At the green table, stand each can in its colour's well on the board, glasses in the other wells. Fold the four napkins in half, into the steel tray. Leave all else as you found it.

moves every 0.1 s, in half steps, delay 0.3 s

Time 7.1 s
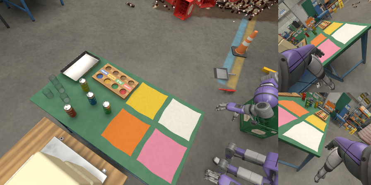C558 R659719351500600500423500564096t515488623i521606624m504606625r487607622e727677393 L614710253500600500577500436096t515512623i521394624m504394625r487393622e666712195

hold
B502499498
B508495492
B516490483
B524485474
B532480467
B539475460
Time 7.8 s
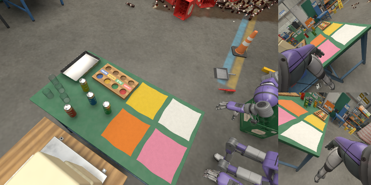C558 R659719354500600500424500565096t515488623i521606624m504606625r487607622e727677395 L613710257500600501576500435096t515512623i521394624m504394625r487393622e665712197

B544471454
B547468449
B552465444
B555463441
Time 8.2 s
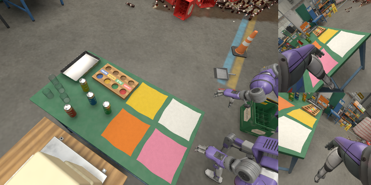C558 R662719381500600500432500573096t515488623i521606624m504606625r487607622e734677412 L606710289500600500568500427096t515512623i521394624m504394625r487393622e653712222

B557461439
B557461438
B556462439
B555463440
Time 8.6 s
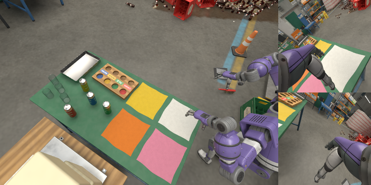C558 R674719423500600500445500584096t515488623i521606624m504606625r487607622e748677440 L602710342500600500555500416096t515512623i521394624m504394625r487393622e637712265

B552465444
B549467448
B545470453
B538475459
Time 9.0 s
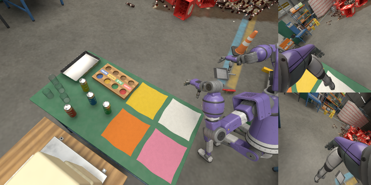C558 R693719464500600500461500592096t515488623i521606624m504606625r487607622e770677468 L609710398500600500539500408096t515512623i521394624m504394625r487393622e629712317

B532480466
B525484473
B517489482
B510494490
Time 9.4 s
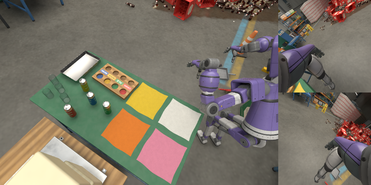C558 R713719493500600500475500597096t515488623i521606624m504606625r487607622e791677487 L620710439500600500525499403096t515512623i521394624m504394625r487393622e629712358

hold
hold
hold
hold
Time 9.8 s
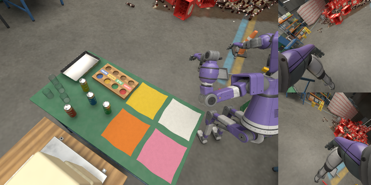C558 R721719502500600500479500598096t515488623i521606624m504606625r487607622e801677494 L626710453500600500521500402096t515512623i521394624m504394625r487393622e631712375

hold
hold
hold
hold
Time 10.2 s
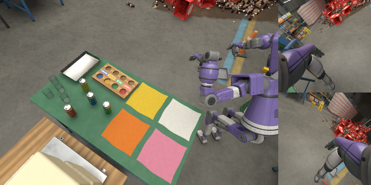C558 R721719502500600500479500598096t515488623i521606624m504606625r487607622e800677493 L625710452500600500521500402096t515512623i521394624m504394625r487393622e631712375

B503500503
B509499508
B517498514
B524498520
B531498526
B537497532
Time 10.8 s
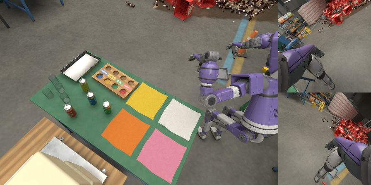C558 R719719503500600500478500597096t515488623i521606624m504606625r487607622e799677495 L624710452500600500522500403096t515512623i521394624m504394625r487393622e631712375

B543497536
B549497541
B553497545
B558497550
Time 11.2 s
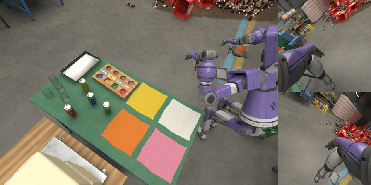C558 R707719514500600500469500595096t515488623i521606624m504606625r487607622e789677511 L617710455500600500531500405096t515512623i521394624m504394625r487393622e630712378

B562496552
B567496556
B568497558
B571497560
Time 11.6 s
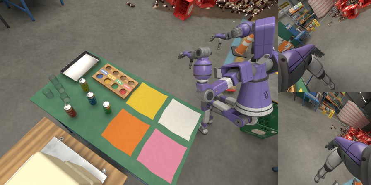C558 R686719530500600500456500590096t515488623i521606624m504606625r487607622e768677537 L605710458500600500544500410096t515512623i521394624m504394625r487393622e629712384

B571497560
B572497561
B572497562
B570497559
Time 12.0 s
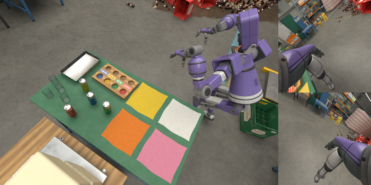C558 R656719545500600500441500581096t515488623i521606624m504606625r487607622e736677566 L589710460500600500559500419096t515512623i521394624m504394625r487393622e626712391

B568497558
B567496557
B563496554
B560497551
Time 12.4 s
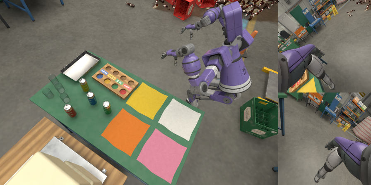C558 R623719554500600500427500569096t515488623i521606624m504606625r487607622e698677590 L572710459500600500573500431096t515512623i521394624m504394625r487393622e621712398

B555497546
B549497542
B544497538
B538497532
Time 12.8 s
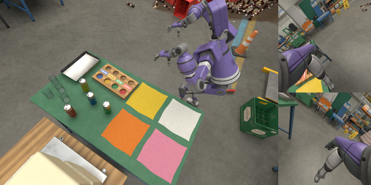C558 R592719558500600500417500556096t515488623i521606624m504606625r487607622e659677605 L558710456500600500583500444096t515512623i521394624m504394625r487393622e616712403

B532497527
B526498522
B519499516
B511499510
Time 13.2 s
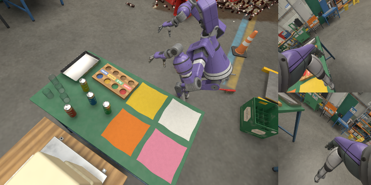C558 R572719557500600500411500547096t515488623i521606624m504606625r487607622e632677612 L549710452500600500589500453096t515512623i521394624m504394625r487393622e612712406

B504499504
B503498504
B507496510
B514493518
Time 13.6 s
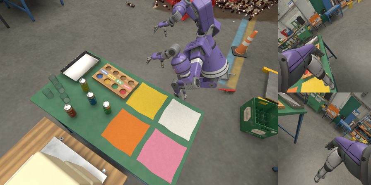C558 R564719556500600500410500543096t515488623i521606624m504606625r487607622e619677614 L545710450500600500590500457096t515512623i521394624m504394625r487393622e610712407

B520490525
B525488531
B530486538
B535484545
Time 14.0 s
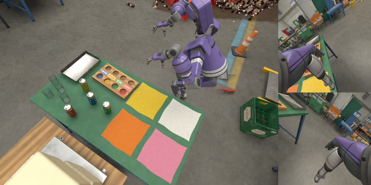C558 R560719555500600500408500539096t515488623i521606624m504606625r487607622e614677615 L546710448500600500592500461096t515512623i521394624m504394625r487393622e612712408

B540481552
B544479556
B548478562
B552477567
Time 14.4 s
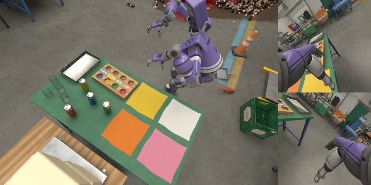C558 R546719552500600500404500528096t515488623i521606624m504606625r487607622e594677618 L545710444500600500596500472096t515512623i521394624m504394625r487393622e615712412

B555476571
B558474575
B561473578
B563472581
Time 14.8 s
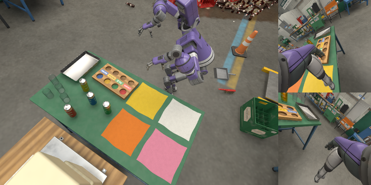C558 R525719544500600500400500509096t515488623i521606624m504606625r487607622e561677618 L545710438500600500600500491096t515512623i521394624m504394625r487393622e620712420

B565472583
B565472583
B566472583
B565472583
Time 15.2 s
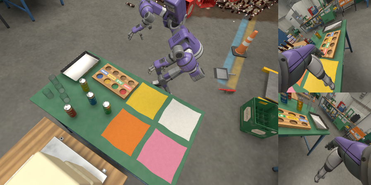C558 R503719529500600500401500485096t515488623i521606624m504606625r487607622e521677610 L547710431500600500599500515096t515512623i521394624m504394625r487393622e624712430

B564472582
B564472583
B563472581
B561473578
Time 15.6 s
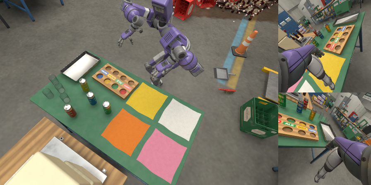C558 R483719508500600500408500461096t515488623i521606624m504606625r487607622e481677590 L550710423500600500592500539096t515512623i521394624m504394625r487393622e625712442

B559474576
B555476571
B552477566
B547478560
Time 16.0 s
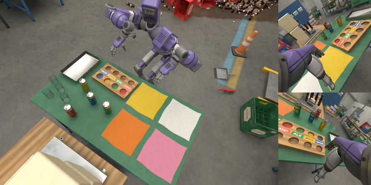C558 R470719483500600500420500440096t515488623i521606624m504606625r487607622e448677562 L556710418500600500580500560096t515512623i521394624m504394625r487393622e624712454

B543480556
B539482551
B534484544
B529486538
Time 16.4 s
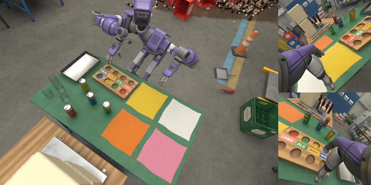C558 R464719461500600500434500425096t515488623i521606624m504606625r487607622e426677533 L561710414500600500566500575096t515512623i521394624m504394625r487393622e621712463

B524488532
B518491524
B512493516
B507496509
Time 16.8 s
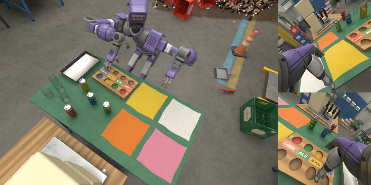C558 R463719446500600500444500417096t515488623i521606624m504606625r487607622e415677511 L565710411500600500556500583096t515512623i521394624m504394625r487393622e617712469

hold
hold
hold
hold
